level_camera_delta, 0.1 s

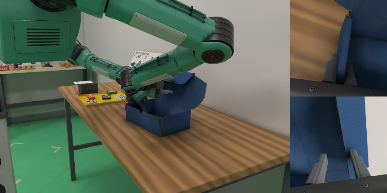R 108 213 1030, 79 21 57, 17 -98 12, 44. L -8 365 1150, 38 88 29, 59 1 -81, 9. Base. Camera 392, 0 25 97, 100 0 0

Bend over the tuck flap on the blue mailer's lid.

R491479494500500500499 L499507500502501498491 B500500500
